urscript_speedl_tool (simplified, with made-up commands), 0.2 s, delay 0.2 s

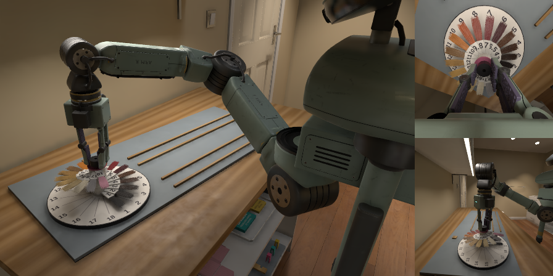R -261 392 652, 0 100 0, 100 0 -6, 28. Base. Camera 518, 1 45 89, 100 -3 0

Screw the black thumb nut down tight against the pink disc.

speedl(in_tool([-0.004, -0.003, 0.000, 0.01, 0.00, 0.13]), a=5)
rq_move(172)
set_base([0.000, 0.000, 0.00])
